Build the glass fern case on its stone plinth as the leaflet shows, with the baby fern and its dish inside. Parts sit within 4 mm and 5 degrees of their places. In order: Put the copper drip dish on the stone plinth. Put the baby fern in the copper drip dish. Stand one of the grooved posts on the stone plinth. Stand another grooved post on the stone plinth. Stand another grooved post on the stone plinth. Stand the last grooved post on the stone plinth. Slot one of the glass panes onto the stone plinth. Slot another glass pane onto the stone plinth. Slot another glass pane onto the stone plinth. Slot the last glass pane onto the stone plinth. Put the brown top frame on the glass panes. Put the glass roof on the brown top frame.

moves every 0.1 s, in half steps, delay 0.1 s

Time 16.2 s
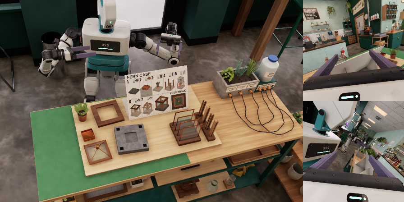C549 R444817623592507539538461416128e362875633 L562817627486507401401502514128e586886700

hold
R500496500 L500496500
R500488500e500488500 L500488500e500488500
R500478500e500476500 L500478500e498478500
R500468500e500466502 L500468500e498468500
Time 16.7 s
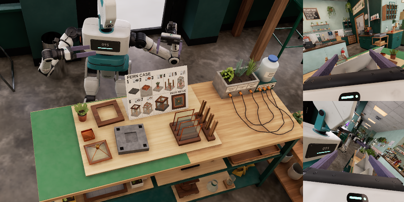C549 R444814623592507539538461416128e363872633 L562814627486507401401502514128e586883700

R500458500e500458500 L500458500e502458500
R500448500e501452496 L500448500e506446499
R500450500e501452496 L500450500e506448499
R500458500e500458498 L500456500e502456498
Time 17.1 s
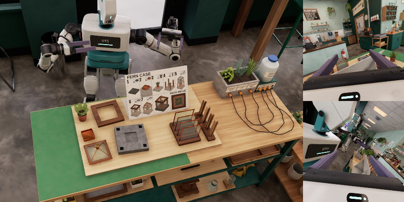C549 R444804623592507539538461416128e363862633 L562804627486507401401502514128e587873700

R500460500e500460500 L500460500e500460500
R500462500e500462502 L500462500e498464500
R500462500e500462502 L500462500e498462500
R500460500e500460500 L500460500e500460500
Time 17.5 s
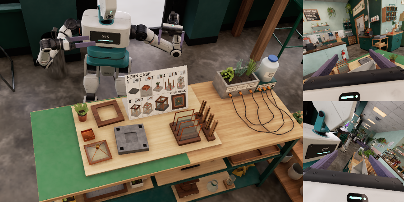C549 R444795623592507539538461416128e363854633 L562795627486507401401502514128e587864700

R500460500e500460500 L500460500e500460500
R500460500e500460500 L500460500e500460500
R500462500e500462500 L500462500e498462502
R500462500e500462500 L500462500e498462502
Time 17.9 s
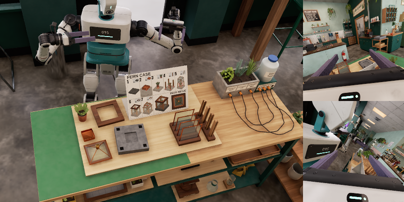C549 R444786623592507539538461416128e363845633 L562787627486507401401502514128e587855700

R500462500e500462500 L500462500e498462500
R500460500e500460500 L500460500e500460500
R500458500e500460500 L500458500e500460500
R500458500e500458500 L500458500e500460500
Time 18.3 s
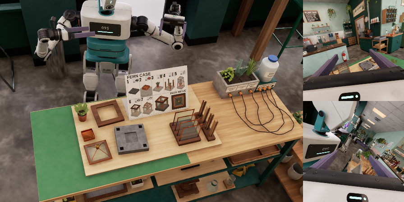C549 R444777623592507539538461416128e363836633 L562778627486507401401502514128e587846700

R500460500e500460500 L500460500e500460500
R500464500e500462502 L500464500e498464500
R500472500e497468506 L500472500e492472501
R500482500e497480506 L500482500e491484503
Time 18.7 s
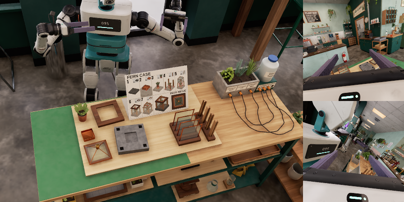C549 R444770623592507539538461416128e363828633 L562770627486507401401502514128e587839700

hold
hold
hold
B500500505
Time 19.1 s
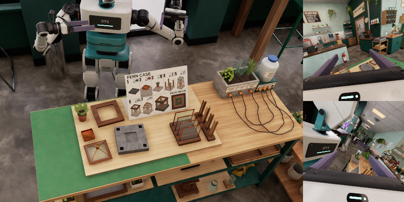C549 R444769623592507539538461416128e362827634 L562769627486507401401502514128e586838700

B500500517
B500500533
L504500503 B500500547
R504500501 B500500558
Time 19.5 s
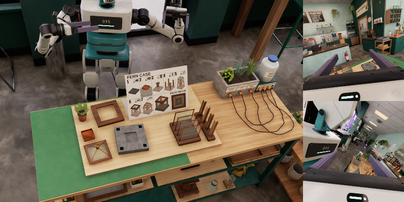C549 R451769622588507547545461420128e370827625 L569769637495507400400502505128e586838712

B500500566
B500500571
B500500571
B500500568
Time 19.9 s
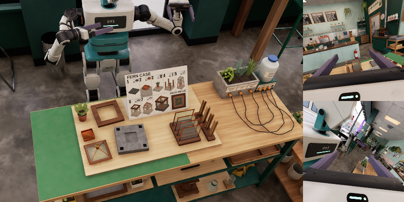C549 R470769622576507564561461431128e389827608 L582769661516507401401502485128e583838738

B500500561
B500500550
B500500537
B500500523
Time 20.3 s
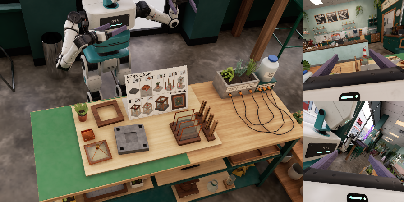C549 R483769625565507575571461442128e406827599 L587769681531507405405502469128e577838757

R498500498 L498500498 B502500508
R496500497 L499500496 B511500500
B525500499
B540500500
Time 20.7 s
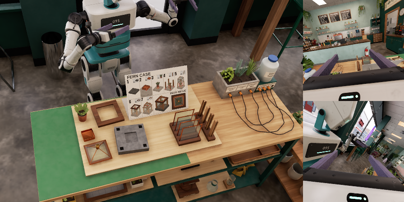C549 R486769622565507576572461443128e409827594 L589769679532507406405502468128e578838754

B551500500
R503500496 B556500500
B555500501
B548500501
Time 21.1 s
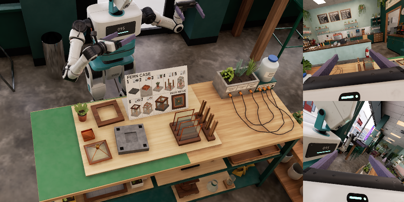C549 R497769600565507576572461442128e420827573 L600769657532507406405502468128e589838734

B536500500
B521500500
B507500497
B499500487
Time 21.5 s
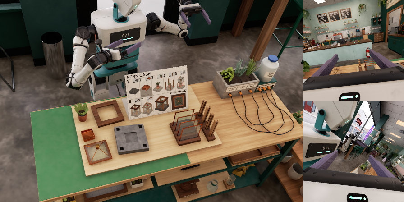C549 R502769590564507576572462442128e424827563 L605769647532507406405502468128e594838724

B498500470
B499500454
R499502496 L499500494 B500500442
B501500435
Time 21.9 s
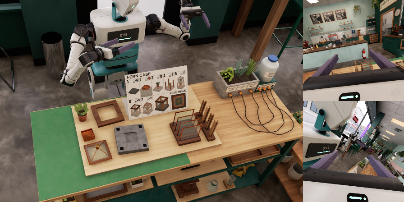C549 R491769588574507567564461434128e410827571 L601769632520507402402502480128e599838709

R498500502 B501500433
B500500437
B500500447
B500500460
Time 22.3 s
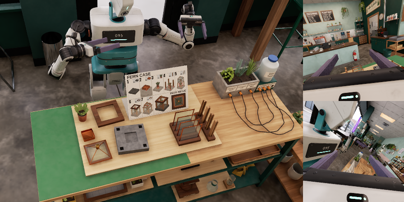C549 R474769587585507552550461423128e392827585 L590769609501507400400502499128e603838686

B500500476
L502500502
R504500501
L504500503
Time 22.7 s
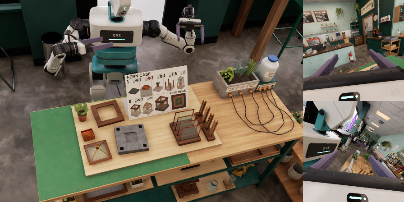C549 R470769588587507549547461421128e389827589 L587769605497507400400502503128e603838680

L502500500
hold
hold
hold
R505506483506512509466 L500506488500504500500
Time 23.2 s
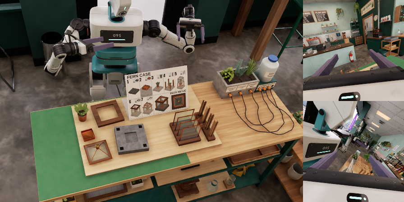C549 R471769587587507549547461421128e389827589 L588769605497507400400502503128e603838680

R512514466515526519500 L498512475498508502500
R514520456518536523500 L496516467495510503500
R515524452520540526500 L496518463495512503500
R513526448522542526500 L496518455496514501500
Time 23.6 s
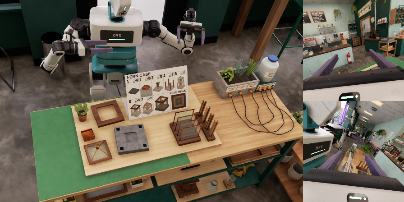C549 R473773579594517528532479407094e381823591 L587772598490504401401501510128e600843680

R512528445522542526500 L495520448496516501500
R509532447520544526500 L492522442495518503500
R507534448518544525500 L491522437495518503500
R505536450518544525500 L489522433495518503500
